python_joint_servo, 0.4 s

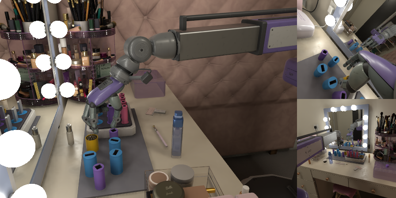R joints -9 87 231 7 -51 -12, 855 159 118, 1 -2 -100, 95 32 0, 36, tips 16 22 122, 24 73 123, 6 73 123, -8 32 78, -18 32 70. Torso joints 612. Camera 816 745 447, -13 -91 -40, -99 14 0
arm.servo_j([-0.158, 1.526, 0.231, 0.114, -0.887, -0.215])
arm.gripper.move(0.036)
arm.move_thumb(0.016, 0.022, 0.122)
arm.move_index(0.024, 0.073, 0.123)
arm.move_middle(0.006, 0.073, 0.123)
arm.move_ring(-0.008, 0.032, 0.078)
arm.move_little(-0.018, 0.032, 0.070)
torso.move(0.612)

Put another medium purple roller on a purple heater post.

arm.servo_j([-0.268, 1.496, 0.265, 0.071, -0.855, -0.120])
arm.gripper.move(0.037)
arm.move_thumb(0.015, 0.022, 0.122)
arm.move_ring(-0.009, 0.031, 0.077)
arm.move_little(-0.018, 0.033, 0.071)
